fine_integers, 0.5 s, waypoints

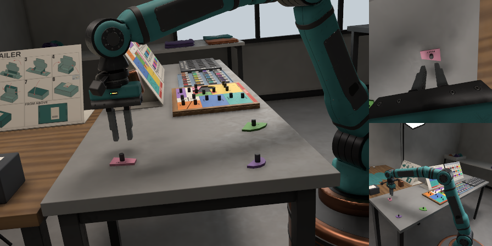R 703 485 65, 0 -1 -100, 98 19 0, 22. Camera 377 1248 331, 21 -93 -30, -98 -19 -9
70347,48496,6468,19901,24225,-162,2183

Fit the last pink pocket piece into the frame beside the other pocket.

70577,50194,4853,20115,24100,-67,2183
